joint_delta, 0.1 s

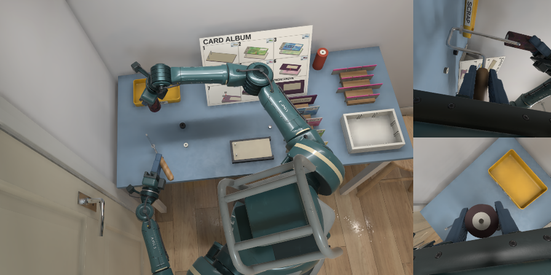R joints 94 24 -81 70 -102 78 -150, 647 -113 1036, 42 13 -90, 28 -96 -1, 45. L joints 17 24 -32 96 -74 31 16, 510 17 895, 47 -88 -1, 1 -1 100, 21. Torso joints 371. Base. Camera 37 161 2119, 29 -24 -93, -76 -64 -7

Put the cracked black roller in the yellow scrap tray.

R492514497444499488459490 L500500500500500500500479 B500500500
